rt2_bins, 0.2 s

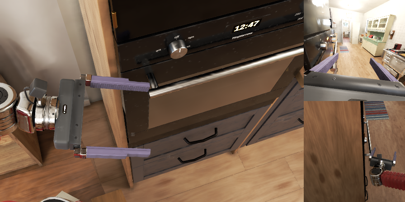R 408 -174 1272, 45 -87 -18, -89 -45 -6, 128. Camera 169 -297 1889, 41 18 -89, 44 -90 2

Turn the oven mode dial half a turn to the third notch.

0 151 112 127 136 127 152 0
